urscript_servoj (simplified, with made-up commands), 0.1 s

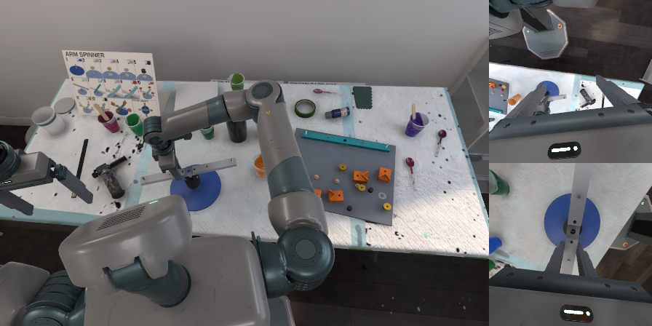R joints 88 7 -101 97 87 -79 -1, 535 73 136, 0 0 -100, -100 -1 0, 30. L joints 140 60 -90 137 -42 100 -99, 303 277 484, 0 0 -100, 0 100 0, 128. Torso joints 726. Base. Camera -55 -139 1098, 51 -3 -86, -18 -98 -7
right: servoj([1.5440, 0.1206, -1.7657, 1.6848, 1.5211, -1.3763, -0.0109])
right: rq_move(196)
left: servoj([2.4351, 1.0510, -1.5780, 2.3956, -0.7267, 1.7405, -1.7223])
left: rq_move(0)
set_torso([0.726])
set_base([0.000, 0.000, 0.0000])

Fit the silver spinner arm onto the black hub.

right: servoj([1.5429, 0.1076, -1.7824, 1.6740, 1.5182, -1.3628, -0.0071])
right: rq_move(255)
left: servoj([2.4399, 1.0493, -1.5751, 2.3886, -0.7204, 1.7458, -1.7240])
set_torso([0.723])
set_base([0.000, 0.000, 0.0005])
